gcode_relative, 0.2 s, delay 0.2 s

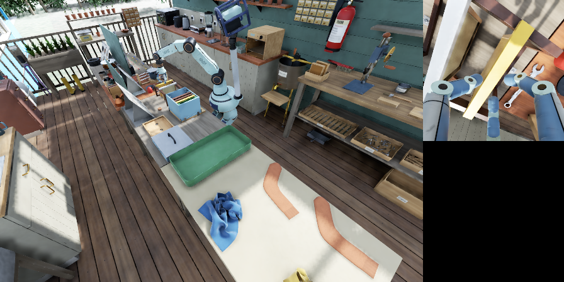R 363 -397 163, 1 1 -100, -1 -100 -2, 38, tips 0 -28 147, 24 14 147, -23 13 147. Base. Camera 1001 1305 984, -41 -58 -70, -79 61 -5

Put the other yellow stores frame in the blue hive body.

G91 G1 X0.2 Y-0.1 Z-0.7 A0.0 B0.0 C0.0 S38.3
